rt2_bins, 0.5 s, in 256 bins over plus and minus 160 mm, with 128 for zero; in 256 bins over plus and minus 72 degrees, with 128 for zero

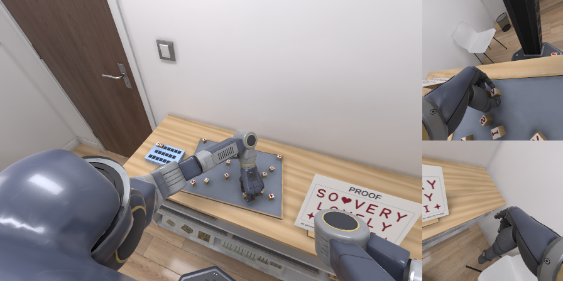R 334 -445 256, 0 0 -100, 68 -73 0, 72, tips 15 -12 123, 15 106 124, 6 44 75, -10 40 66, -22 39 60. L 445 94 32, 0 0 -100, 68 73 0, 14, tips 15 -26 124, 16 -67 125, 6 -43 74, -10 -40 66, -21 -39 59. Base. Head 32 47. Camera 102 42 702, 58 36 -73, 53 -85 0

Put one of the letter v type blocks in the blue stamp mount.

0 128 128 128 128 128 128 65 128 128 128 128 128 128 128 128 128 128 128 128 128 128 128 128 128 127 128 128 128 235 128 125 128 128 130 128 128 128 128 128 128 128 128 128 128 128 128 128 128 128
